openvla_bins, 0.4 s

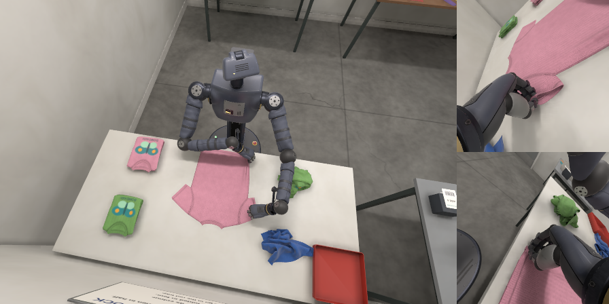R 128 31 1399, 1 42 91, 98 16 -8, 0, tips 16 48 119, 21 60 125, 4 60 123, -12 58 122, -27 60 109. L 158 351 1253, -4 42 91, 100 1 3, 0, tips 17 -47 119, 21 -60 125, 4 -58 123, -12 -58 122, -28 -60 109. Base. Camera 1298, 1 -42 -91

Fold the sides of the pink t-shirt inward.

126 128 128 128 128 128 0 130 139 121 128 120 125 129 124 127 128 127 128 128 127 128 126 128 128 128 128 128 0 130 118 122 128 135 125 128 133 126 128 130 128 128 130 128 128 128 128
